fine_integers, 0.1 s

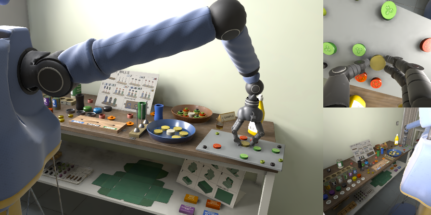R 423 -961 35, 1 0 -100, 7 100 0, 39, tips 0 -31 177, 15 29 178, -15 30 179. Base. Camera -792 -680 577, 94 10 -32, 12 -99 5
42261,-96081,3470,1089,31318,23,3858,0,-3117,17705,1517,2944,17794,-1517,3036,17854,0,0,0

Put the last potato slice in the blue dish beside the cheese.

42192,-96063,4044,1089,31318,68,2358,0,-2677,17635,1517,2726,17735,-1517,2686,17786,-2,-3,-3
